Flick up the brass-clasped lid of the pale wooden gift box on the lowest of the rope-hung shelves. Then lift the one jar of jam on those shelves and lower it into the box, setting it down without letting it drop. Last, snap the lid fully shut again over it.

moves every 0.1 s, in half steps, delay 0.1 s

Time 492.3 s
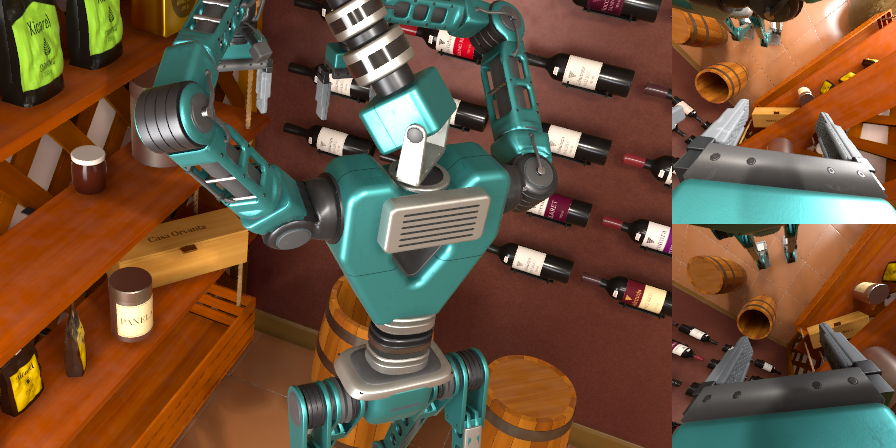C534 R530677600500600500407500462094e596639628 L480662562500600500407500462094e468630493

hold
R505500502 L505506502501498497500
R516500506 L514514502501494493500e487508501
R529500511 L528528505499488483500e472516506
R540500517 L545546508497480473500e471518504
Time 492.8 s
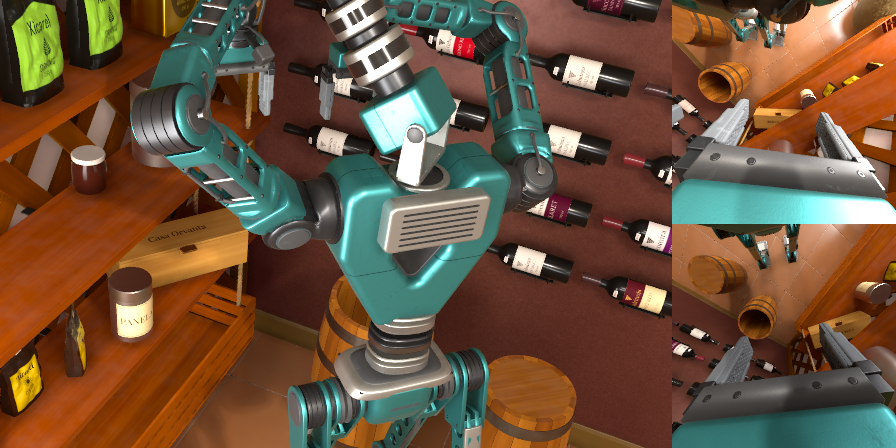C534 R532677601500600500407500462094e598640629 L482664563504600501409504459094e467631493

R552500523 L561562510494472463500e477518502
R564500526 L573572511491464451500e474522501
R570500528 L576574514482458440500e464526507
R570500530e573514507 L575572517473454431500e453534517
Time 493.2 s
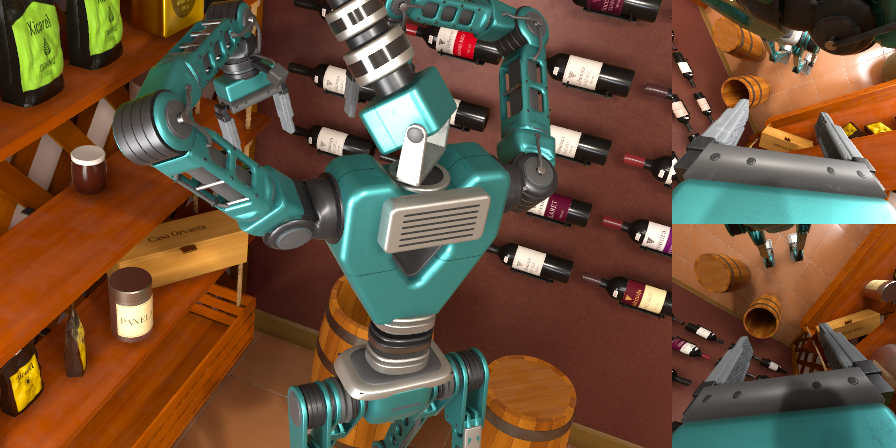C534 R545677606500600500407500462094e609642632 L496679565535594499426527438094e461635494

R570500530e580506493 L566564521466454423500e443546525
R570500528e578508489 L555554526460454419500e435556531
R563498524e566516495 L542544530455454419500e434568534
R554500522e553518496 L530538533451456421500e436582533
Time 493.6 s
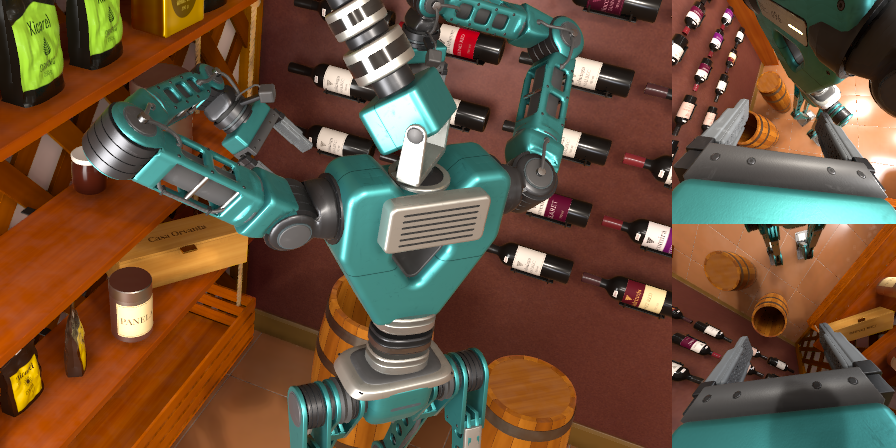C534 R561677613499600500407500462094e626645631 L510692570582557498474535410094e449644500

R541500519e541514495 L517534534450460422500e442594528
R530500513e531506491 L506534537448460423500e451608518
R518500507e519502494 L496536539447460425500e464622503
Re507500497 L487540539447462425460e479632487
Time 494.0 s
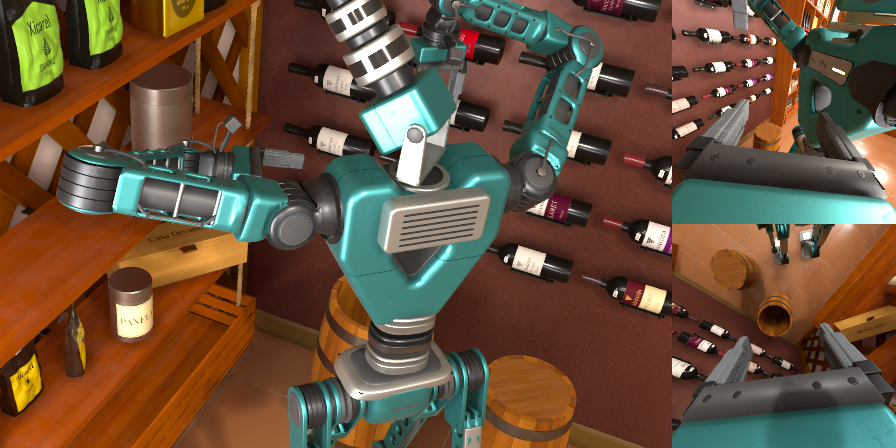C534 R569677616500600500408500462094e636648630 L513700578599502516516498401094e436665506

L477544541446462423460
L469548543449460424460
L462552541450460424462
L457556541450462422500
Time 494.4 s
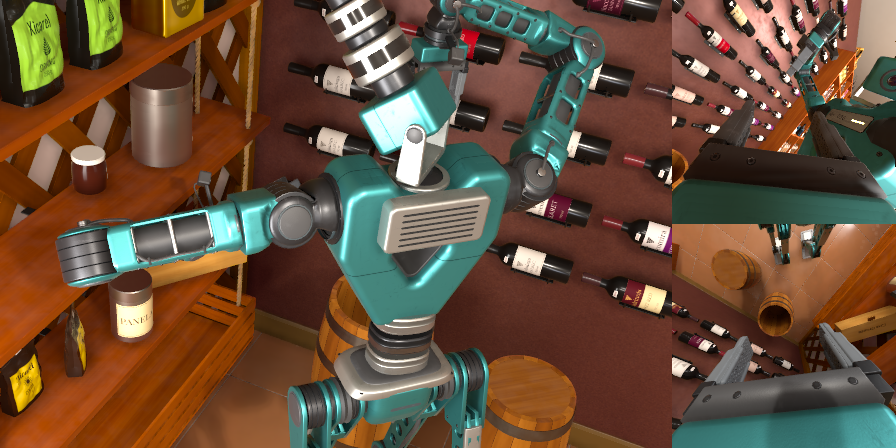C534 R569677616500600500408500462094e637648630 L507710587577461551527447420075e435695501

L452560539451462421500
L446566535453460420500
L442574532456460417500
L441580529458462416500
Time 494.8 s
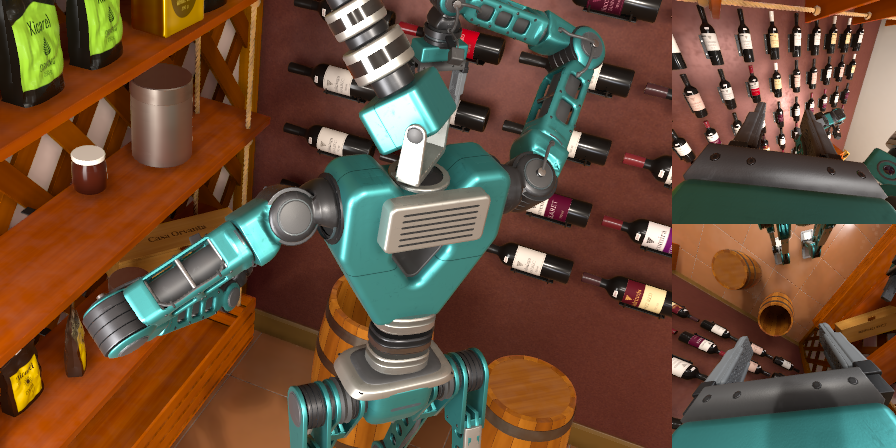C534 R569677616500600500407500462094e637648630 L496724595527453584500413451050e447718490

L439586525462464414500
L440590522466466410500e592562474
L442596517470466408500e587556485
L445602514474468408500e583550494
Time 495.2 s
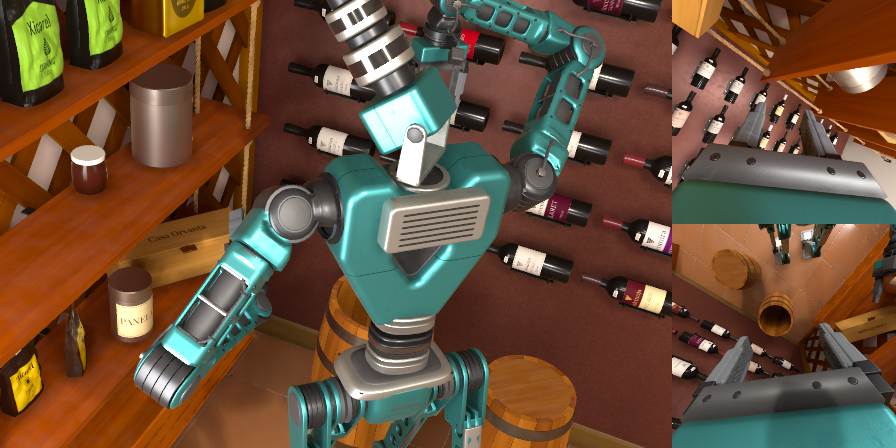C534 R569677616500600500408500462094e637648630 L483743601478478595450419469050e467735482

L446604511484470411500e570544506
L447604508491468412500e553536516
L452598506497470416500e539530520
L461586502503472424500
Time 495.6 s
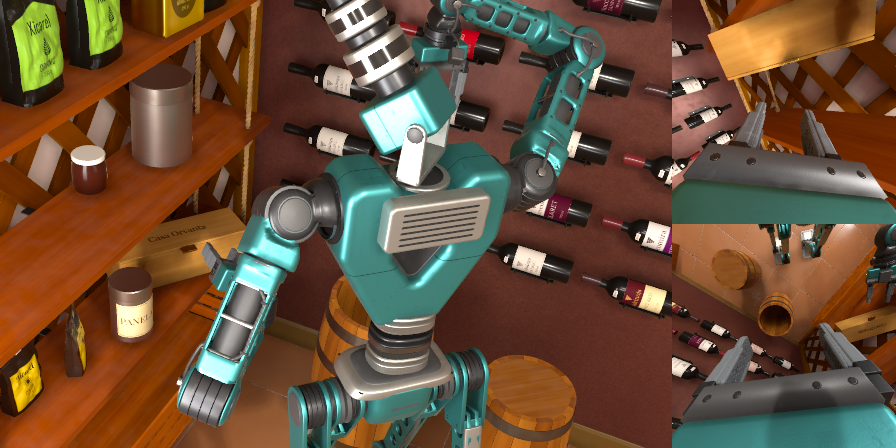C534 R569677616500600500408500462094e637648630 L471766603452512587416463460050e483744483

L473566499506478440500
L484542498505486463500
L491522500503492481500
hold
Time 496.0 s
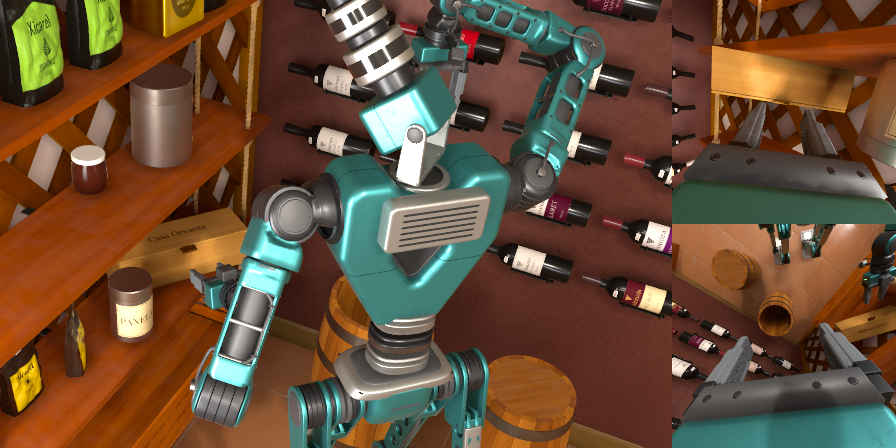C534 R569677616500600500407500462094e637648630 L466779603448528581415499447050e487748486

L500500500499500498500
hold
L500500500
hold
L497500503503500503500
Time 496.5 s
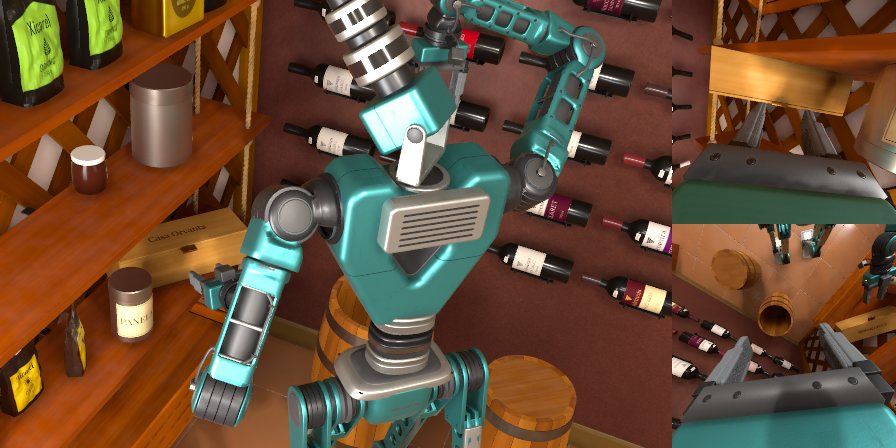C534 R569677616500600500407500462094e637648630 L465779603449529581416500446050e487749487

L493498510507500506500
L488496518512500508500
L484496529518500512500
L481496535522500514500
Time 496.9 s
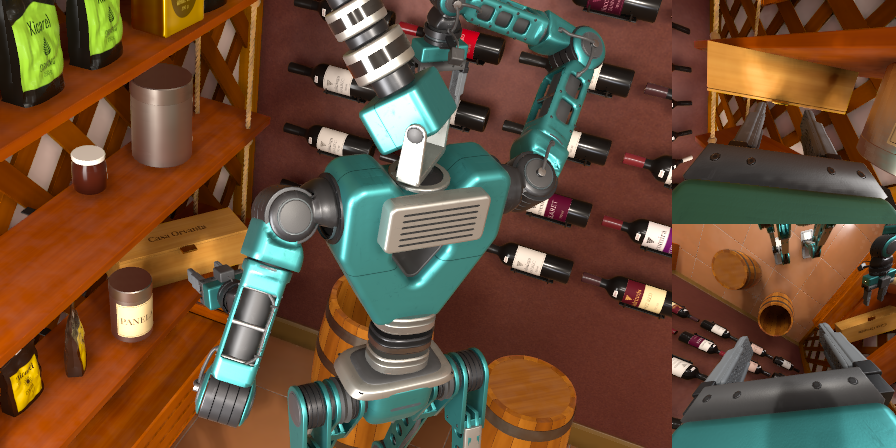C534 R569677616500600500407500462094e637648630 L464779605448523582416500446050e489750488

L481496535523500516500
L481496535523500516500
L481496535524500515500
L480494533521500513500
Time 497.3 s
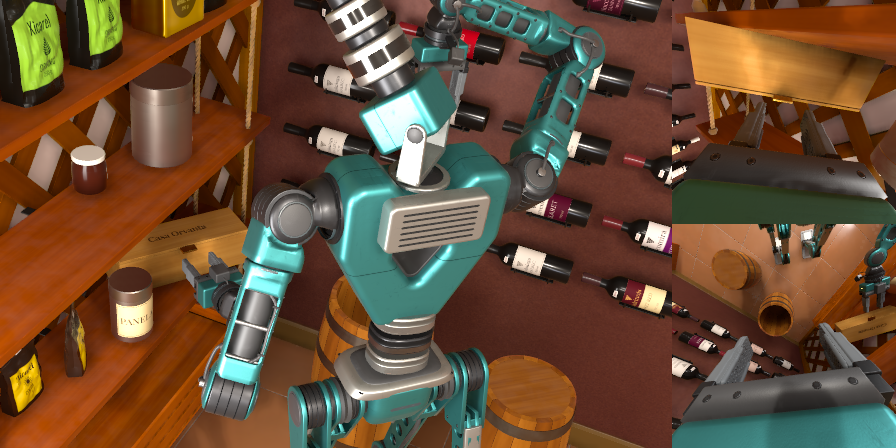C534 R569677616500600500407500462094e637648630 L460778613446503584416499446050e489754497

L482494532516500511500
L484496527511500506500
L485498524506500504482
L487500521
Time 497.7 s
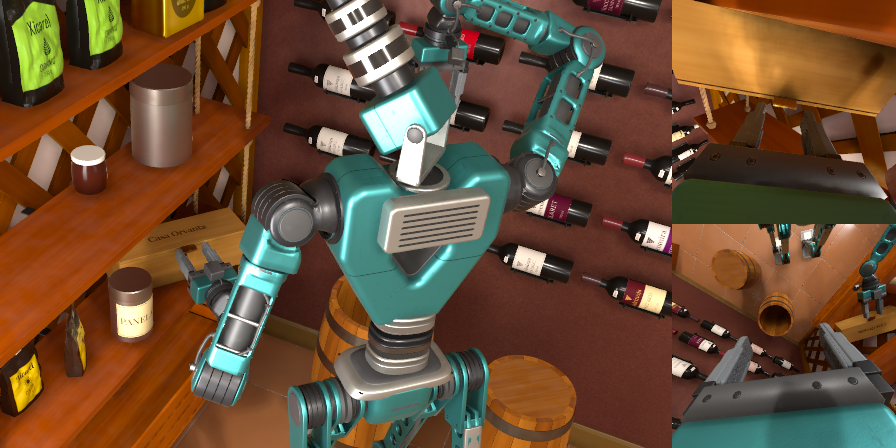C534 R569677616500600500407500462094e637648630 L455777620446487583416500446050e484757506

L490500517
L491502510
hold
hold
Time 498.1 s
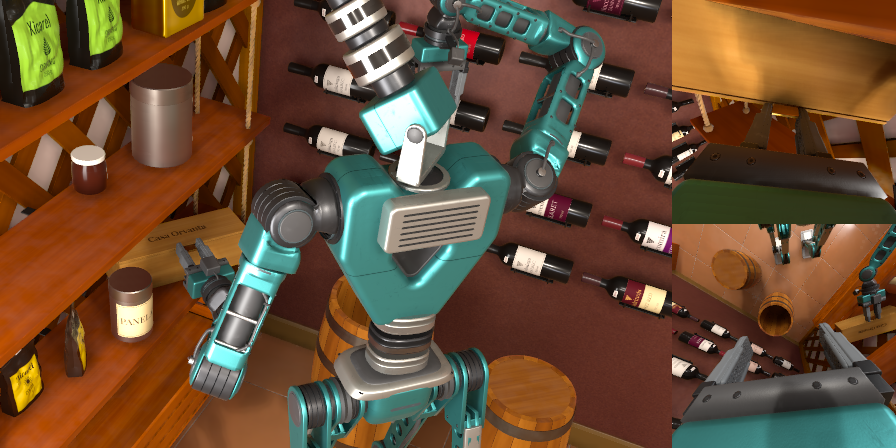C534 R569677616500600500407500462094e637648630 L453777624447486583416499446035e483757510

hold
L498502501500500500496
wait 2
L498498501
L498492501
L498484501
L497476503
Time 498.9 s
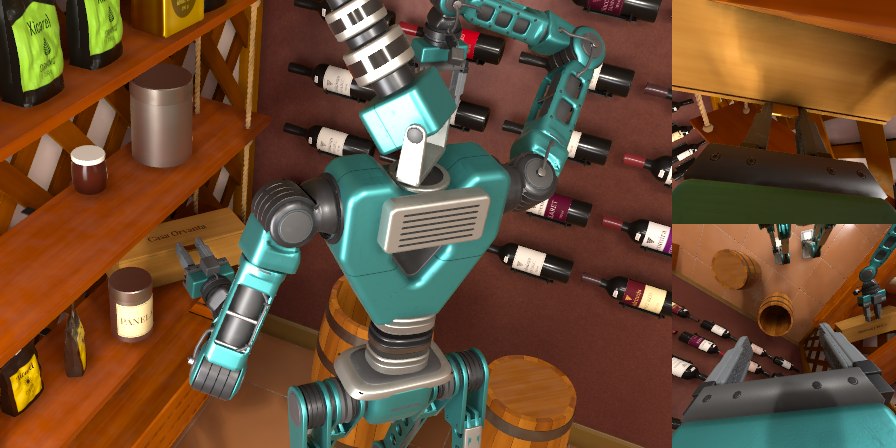C534 R569677616500600500407500462094e637648630 L453777624447486583416499446035e483757509

L497470503
L496464506503500501500
L493458510512500508500
L490454513522500514500
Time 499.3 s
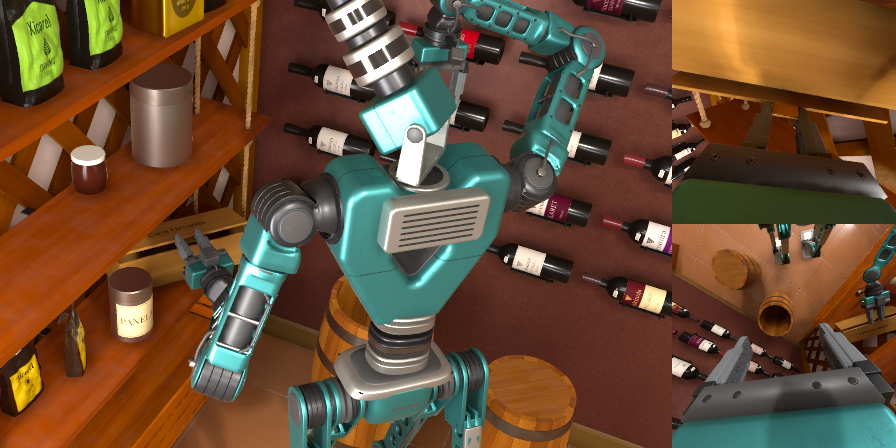C534 R569677616500600500407500462094e637648630 L453771625447486583416500446035e484757508

L488454518524500515500
L487454521525500517500
L486458524527500516500
L483462525527500516500
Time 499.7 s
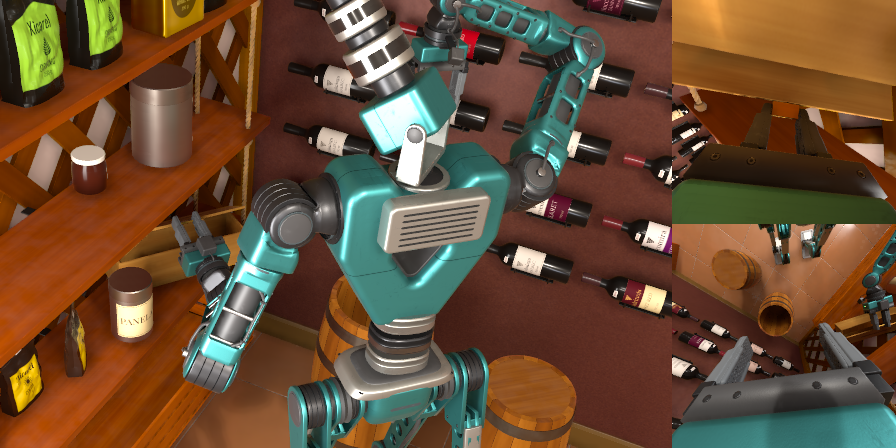C534 R569677616500600500408500462094e637648630 L450761628449466579416500446035e480757514

L482466528524500515500
L481468531519500513500
L480474533501500502500
L478480534481498487500e496498500
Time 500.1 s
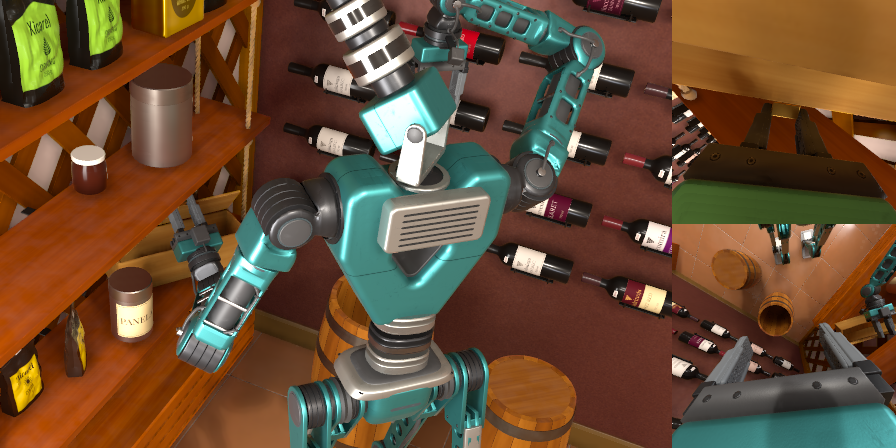C534 R569677616500600500407500462094e637648630 L446753634455447572416499446035e475757526

L478486534472498482500e507502490
L478490534469500481500e521508497
L478494534469500481500
L478498534471500480500
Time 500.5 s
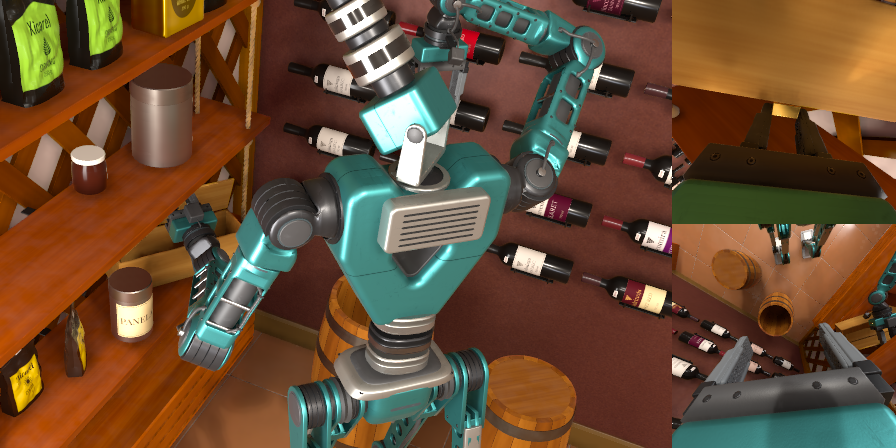C534 R569677616500600500407500462094e637648630 L441750642449468579416500445035e477757526

L482502528476500485500e550516533
L485500524481500487500e502500523
L488500523484500488500e460486513
L489502520485500491500e447480508
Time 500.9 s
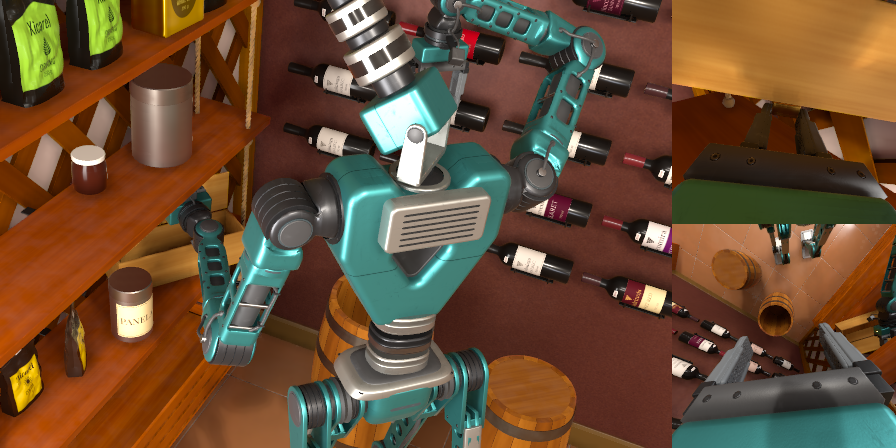C534 R569677616500600500407500462094e637648630 L437749649446491583416500445035e484760531

L494502511491502495500
hold
hold
L501502502500502500510
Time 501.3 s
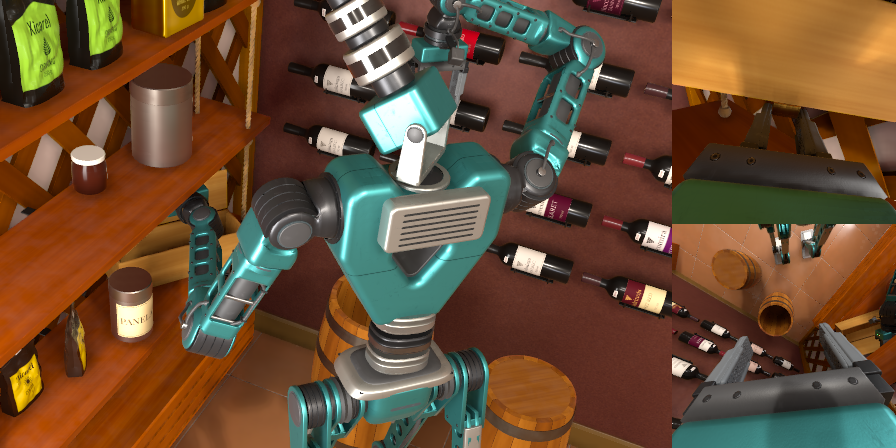C534 R569677616500600500407500462094e637648630 L435750651445499584416500445035e477757533

hold
hold
L499502498500500500500
L499500498
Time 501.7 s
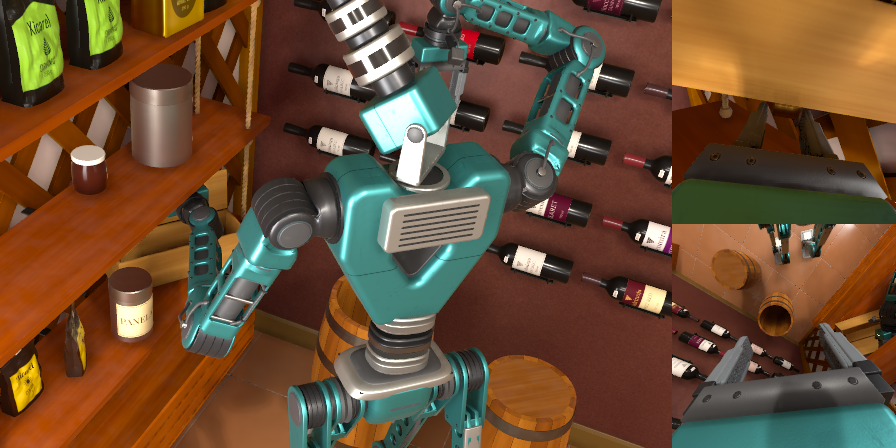C534 R569677616500600500407500462094e637648630 L435750652446500584416500446045e477757533

Le484494498
Le465486496
L500500500e456480495
Le455476496
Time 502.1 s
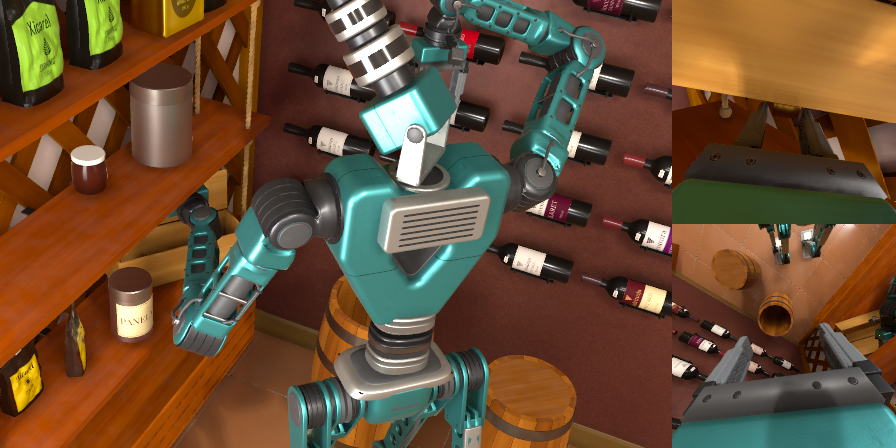C534 R569677616500600500407500462094e637648630 L435750651446500584416500446045e473755532

L503500497500500500540e464480494
L508500488500500500540
L517498475500498500540
L531500457499496498537
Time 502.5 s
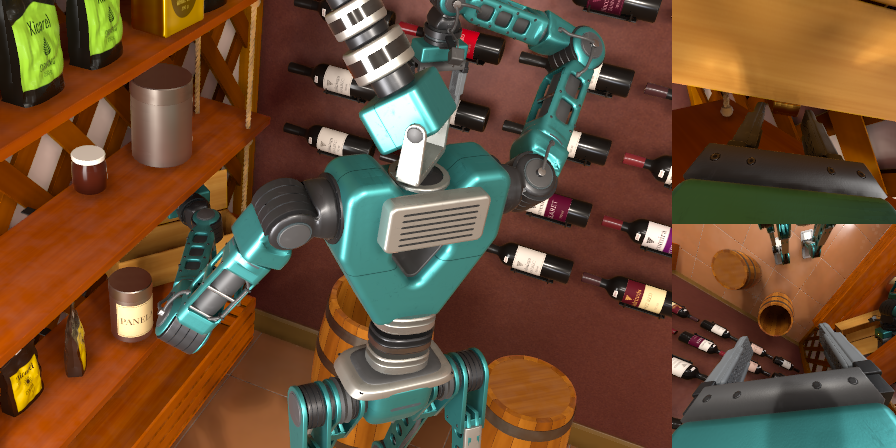C534 R569677616500600500407500462094e637648630 L437750650446499584416500446056e466752530

L547502444497488499500
L563502439497476499500
L572502441497468497500
L575504442496464495500
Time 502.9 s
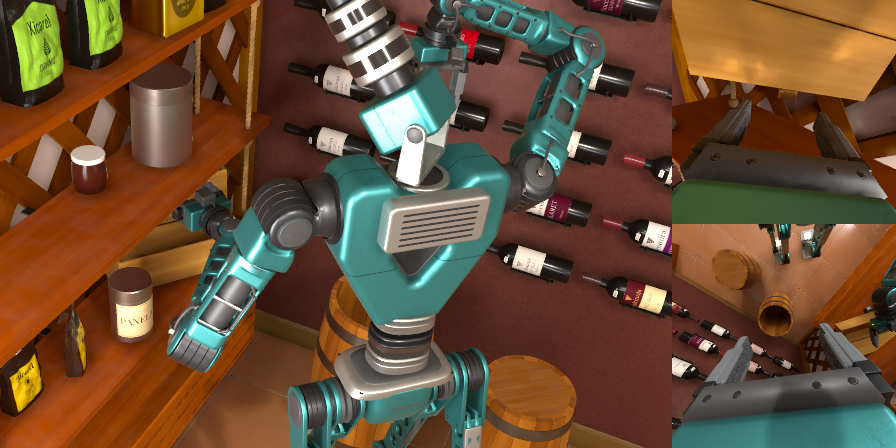C534 R569677616500600500407500462094e637648630 L448750637435502576424500435089e472755523

L571498444496462495500
L567486448496460495500
L559474456495462494500
L554462463495462494500e570508548
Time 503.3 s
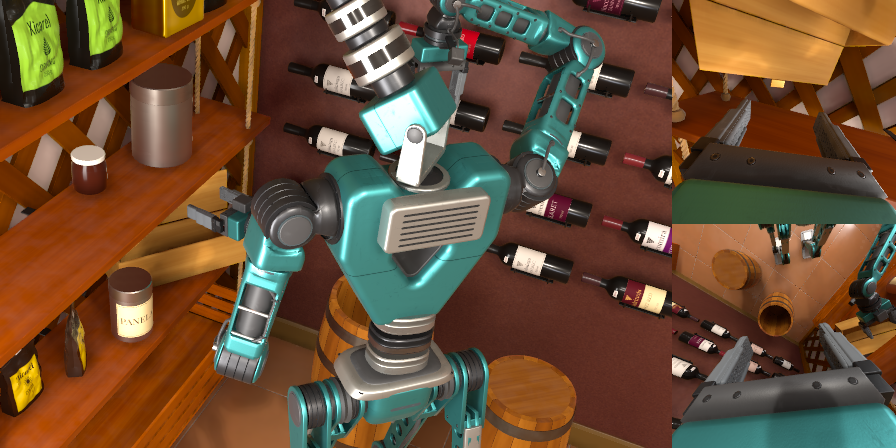C534 R569677616500600500407500462094e637648630 L464749625417507555445500417089e492762524

L545448469497462493500e537500569
L536432473497462493500e515494587
L526422475497462493500e512486595
L512416473498464490500e519480592
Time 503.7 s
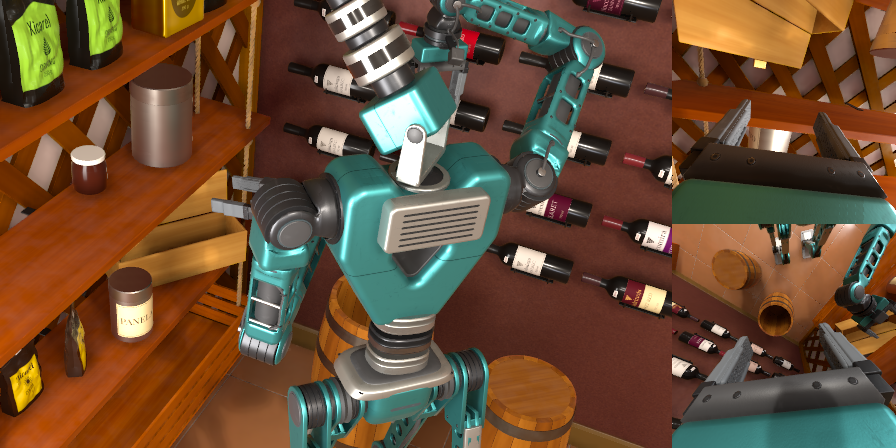C534 R569677616500600500407500462094e637648630 L473736618405514529470500404089e502762538

L491416469499470487500e519478577
L462426464499480487500e504482553
L436440461499492487500e495490528
L418456460499500487500e495498509
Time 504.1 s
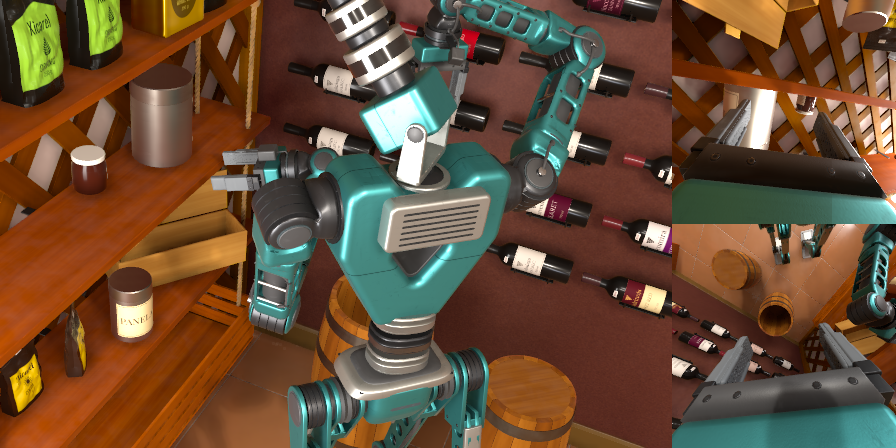C534 R569677616500600500407500462094e637648630 L468719611403523511489500401089e504758554

L408466460498506490500e498500501
L406468461498508490500e498498505
L406470461500508489500e483492516
L406472461500508489500
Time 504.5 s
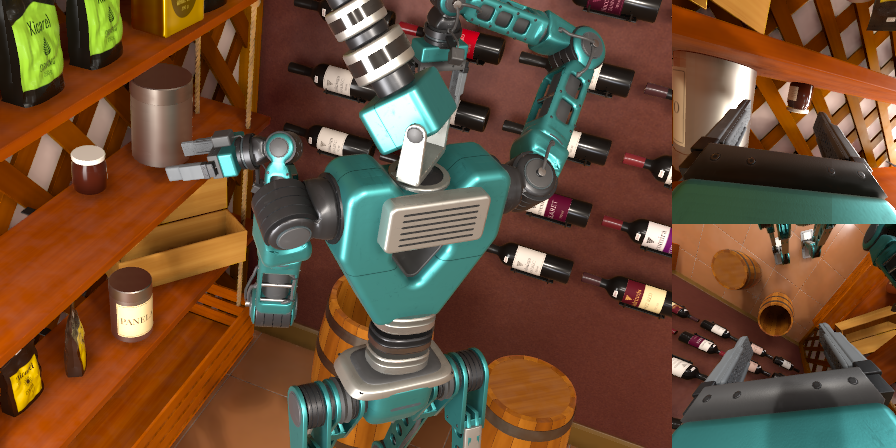C534 R569677616500600500407500462094e637648630 L448712602407533514485500401089e504757556

L409476464499508492500
L420484472498506495500e440488507
L438492479e448492497
L458498488e469496494
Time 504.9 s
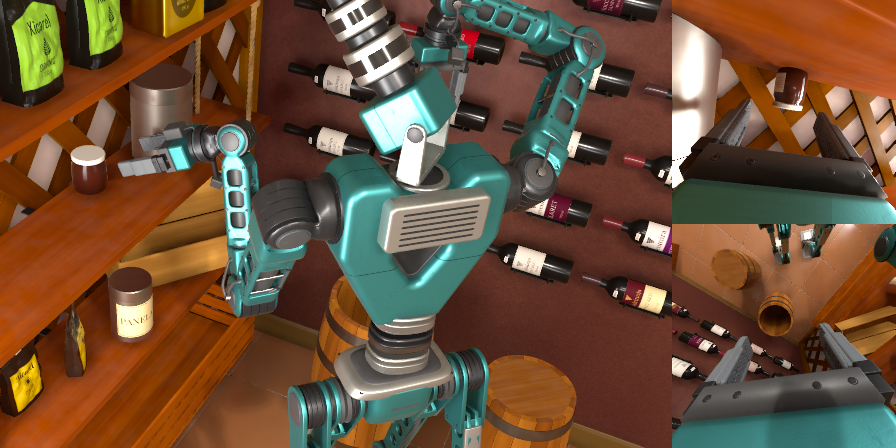C534 R569677616500600500407500462094e637648630 L429707594410538518480500402089e493755560

L476502495
hold
hold
hold
L492500501502500499500
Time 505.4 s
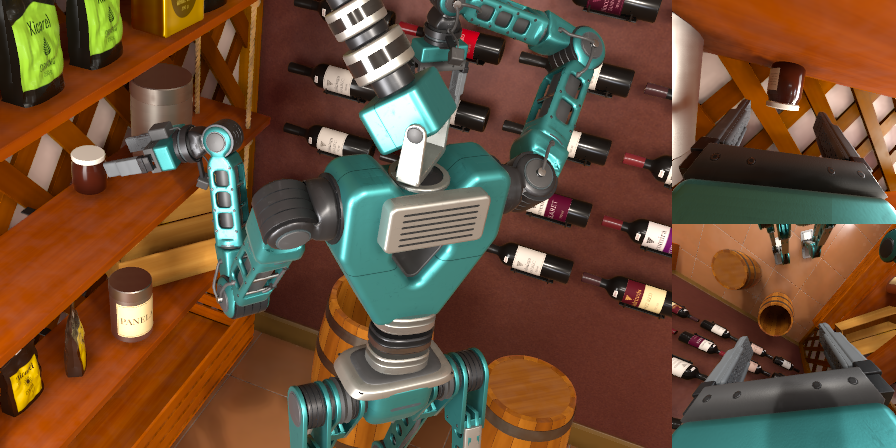C534 R569677616500600500407500462094e637648630 L425707593409538518480500402089e489754558

L482502504
L470504507
L458506508
L452506510
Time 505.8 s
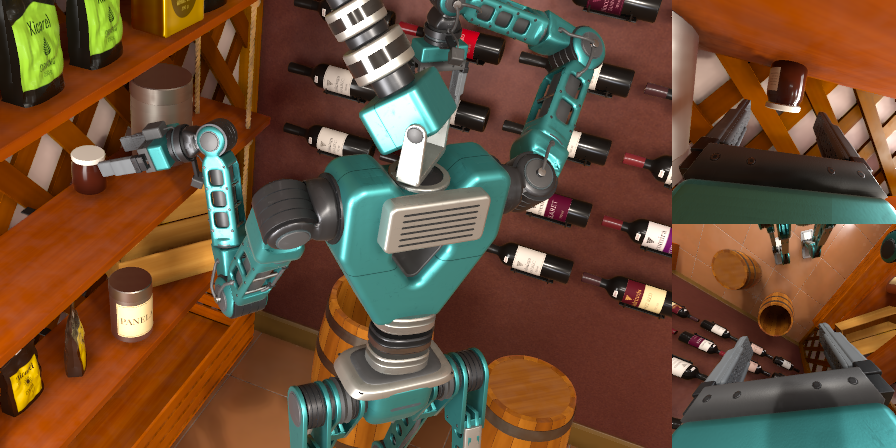C534 R569677616500600500408500462094e637648630 L421708594410539519480500402089e488754559

L452506510499500498500
L451506509
L454506510500500500468
L466504507
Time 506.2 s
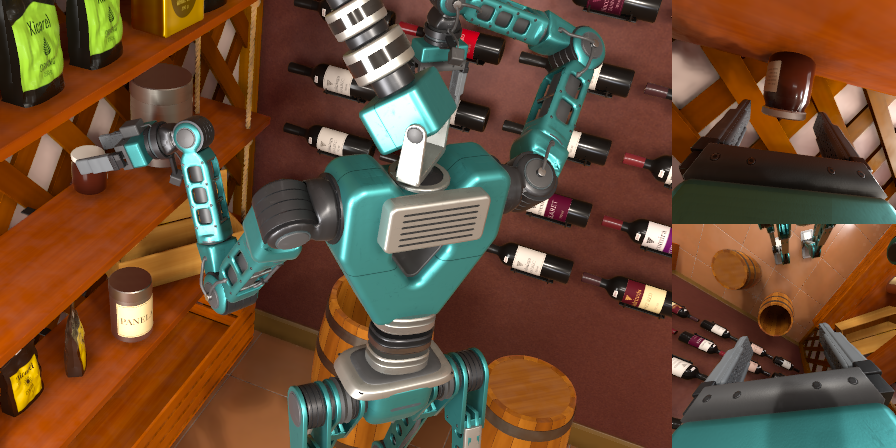C534 R569677616500600500407500462094e637648630 L410709596410540518480500402089e483752559

L479502503
L490502502
hold
hold
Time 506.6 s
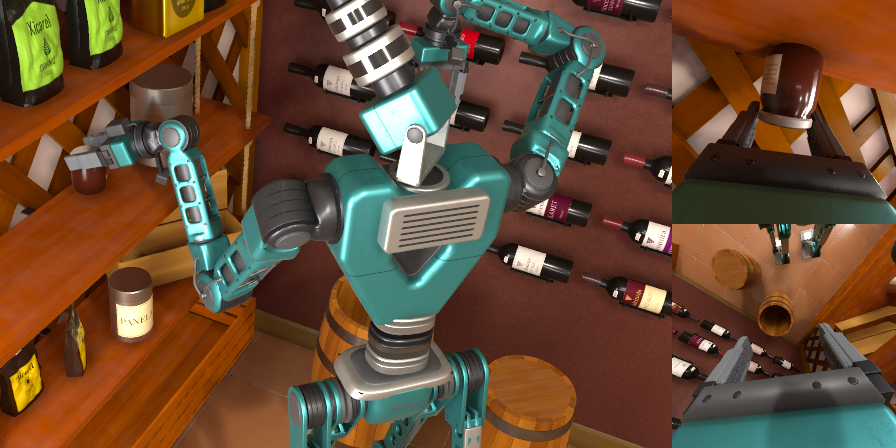C534 R569677616500600500407500462094e637648630 L405710597410539518480500402066e480751559

hold
hold
L506492499
L514482498
L528470499
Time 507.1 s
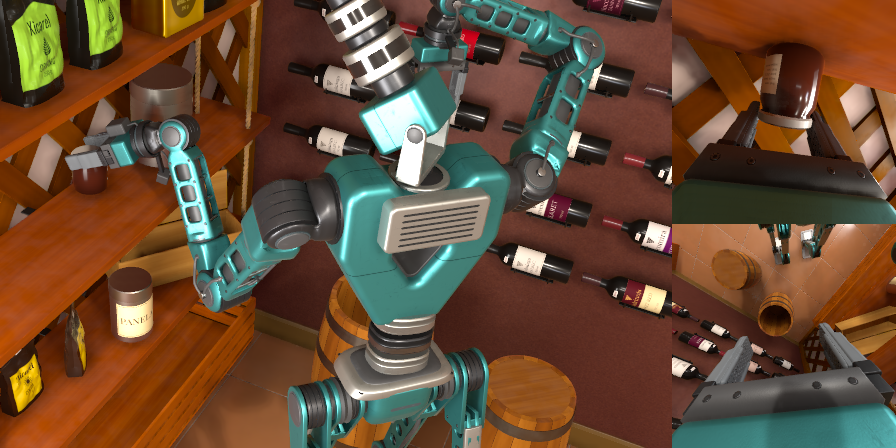C534 R569677616500600500407500462094e637648630 L405709597410540518480500402066e480751559

L545470502
L567478507
L585490513501500502500
L597494516502498505500
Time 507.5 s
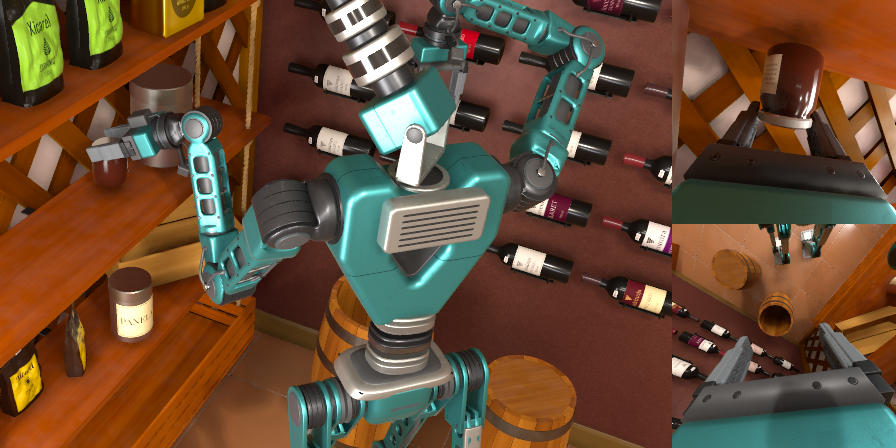C534 R569677616500600500407500462094e637648630 L417704598410539518480500402066e482750563

L603496520501496508500
L606496521501496508500
L608496522501496506500e577506511
L607496520502496505500e593502511
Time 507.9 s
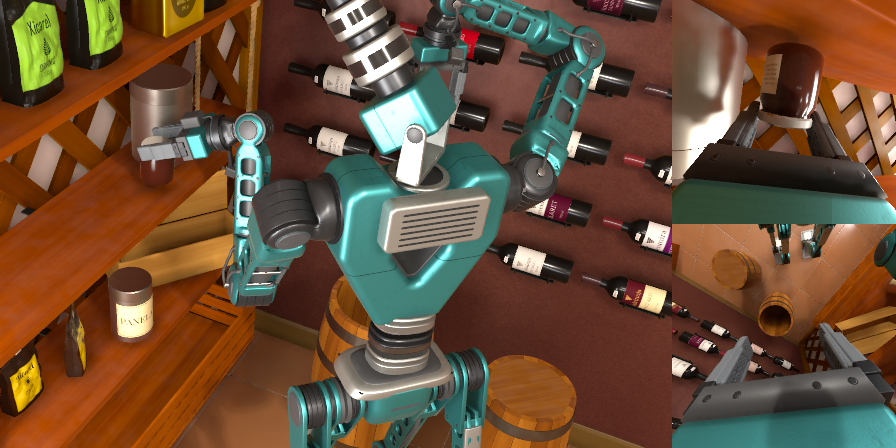C534 R569677616500600500407500462094e637648630 L440704602408534516483500402066e493752564

L608496522503496507500e562502505
L605508523501500508500e524506494
L598522524501506508500e503510483
L580544523501516506500e487520460
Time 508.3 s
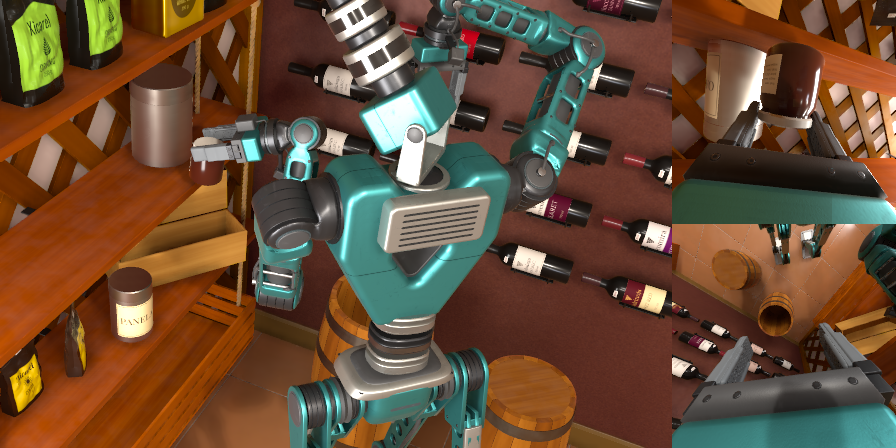C534 R569677616500600500407500462094e637648630 L464705607406529516483501401066e506753565

L559568524500524504500e489532432
L534586522502532504500e493538402
L515594519501536502500e483536383
L500596515500538500500e469524376
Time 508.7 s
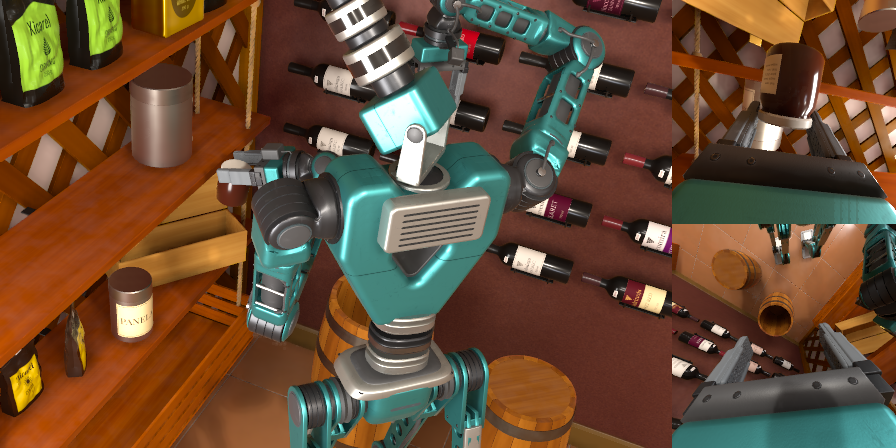C534 R569677616500600500407500462094e637648630 L475721612410526535464501407066e504759550

L489596514499538498500e451510380
L480590513497538497500
L470582511496538495500
L461576511495536494500
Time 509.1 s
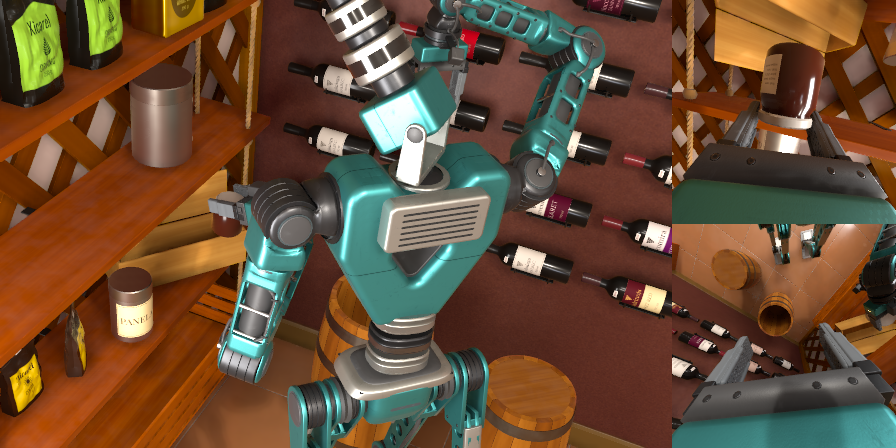C534 R569677616500600500407500462094e637648630 L472741616424528559439500421066e494762525

L454568510492534493500
L449556508490532493500
L450544507490528493500
L462526504493518494500
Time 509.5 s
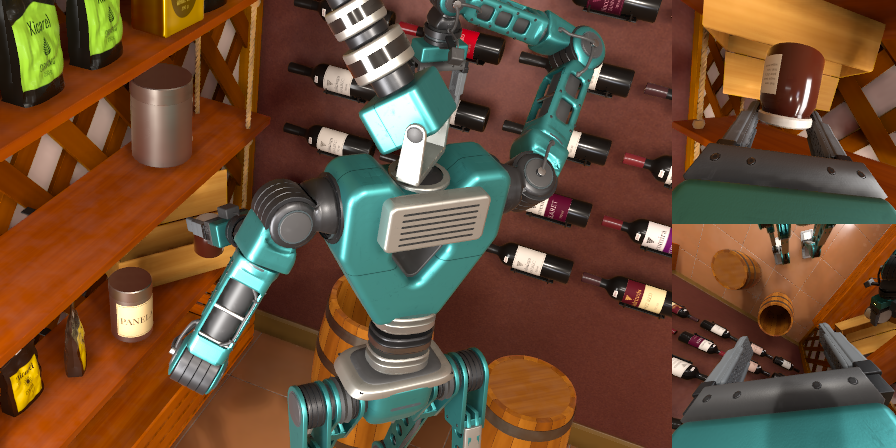C534 R569677616500600500407500462094e637648630 L462755618443535574421500439066e475754509

L477514502495510498500
L489504500497504499500
hold
hold
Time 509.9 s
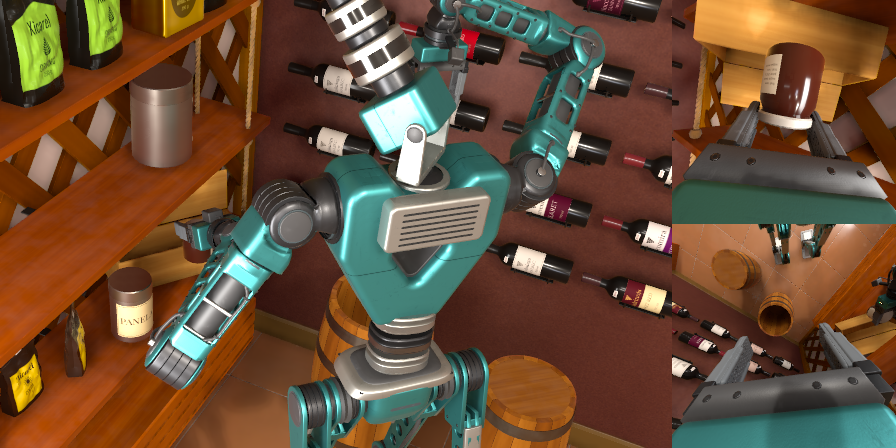C534 R569677616500600500407500462094e637648630 L457759618449539577417501445066e466748506

hold
L495498509501500502500
L487498519503500503500
L478500534507500506500
L468500547510500507500
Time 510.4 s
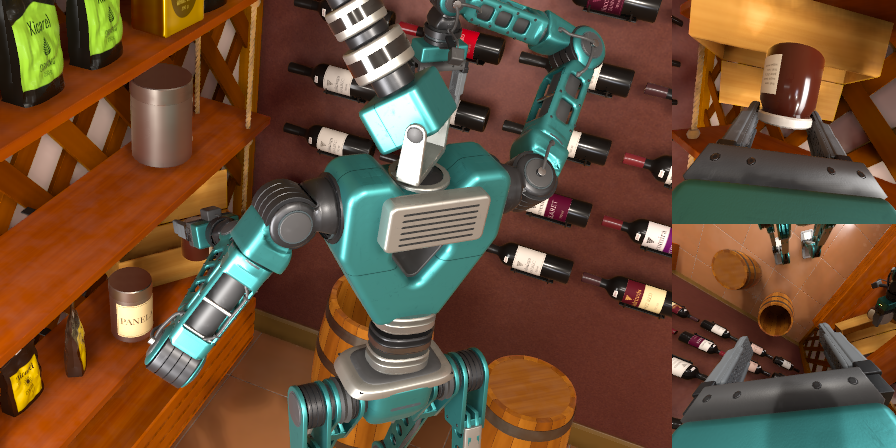C534 R569677616500600500407500462094e637648630 L456759620449538577417500445066e466748507

L465500553510502507500e502512539
L464500556510502507500e503512540
L465502553510500507500
L469506549509500505500
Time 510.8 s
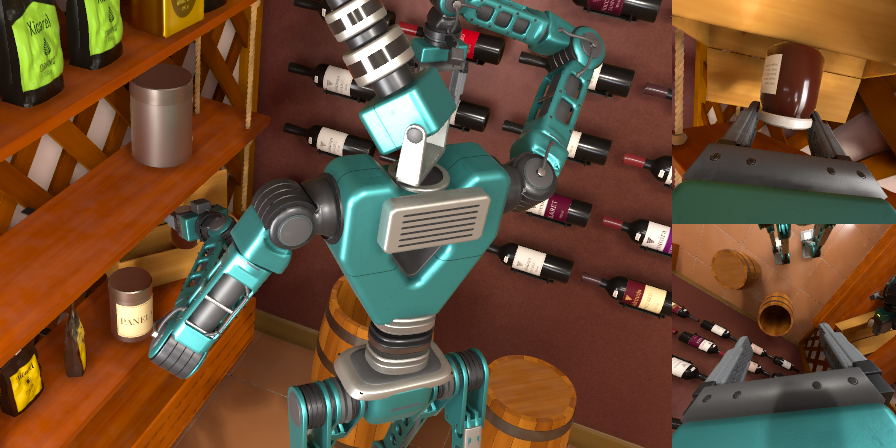C534 R569677616500600500407500462094e637648630 L448759632448530580416500445066e466751515

L478524534503500501500
L486540522494500496500
L492550512490500493500
L494552507490500493500
